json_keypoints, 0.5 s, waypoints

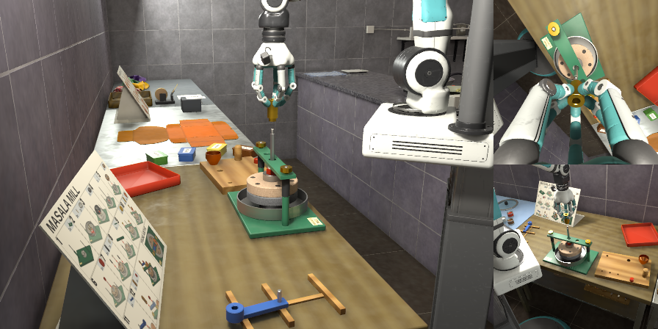R 412 138 1168, 0 0 -100, 69 -72 0, 22, tips 0 -18 146, 18 -6 146, 11 16 145, -12 15 146, -17 -6 146. Base. Camera 12 1288 1375, 37 -88 -30, -93 -38 -1
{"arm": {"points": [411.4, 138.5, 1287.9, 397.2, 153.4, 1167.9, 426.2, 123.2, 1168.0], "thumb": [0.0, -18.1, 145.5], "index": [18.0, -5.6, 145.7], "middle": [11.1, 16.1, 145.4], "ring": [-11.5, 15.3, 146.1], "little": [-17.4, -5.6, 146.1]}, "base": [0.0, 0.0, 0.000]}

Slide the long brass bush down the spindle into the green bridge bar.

{"arm": {"points": [412.3, 140.3, 1267.8, 403.0, 148.7, 1147.7, 421.8, 129.2, 1147.9], "thumb": [0.0, 0.6, 133.8], "index": [-8.7, 2.8, 127.8], "middle": [-5.3, -5.2, 128.4], "ring": [4.1, -8.4, 128.7], "little": [10.7, 2.6, 127.0]}, "base": [0.1, 0.0, -0.001]}
